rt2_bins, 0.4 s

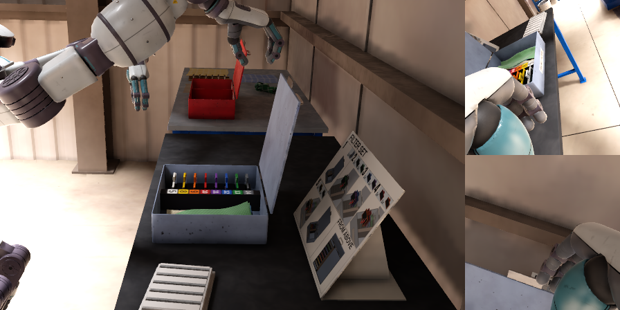R 987 -307 1322, 22 31 -92, 97 -2 22, 45, tips 21 25 153, 30 91 155, 6 91 154. L 611 185 1071, -1 0 -100, -32 95 0, 69, tips 21 -13 153, 30 -103 154, 6 -103 154. Base. Camera 868 -1657 1535, 5 94 -34, 100 -4 3

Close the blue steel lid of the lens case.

0 169 140 129 134 129 109 158 128 128 128 128 128 128 128 128 128 128 128 128 128 128 128 106 128 128 128 128 128 128 128 128 128 128 128 128
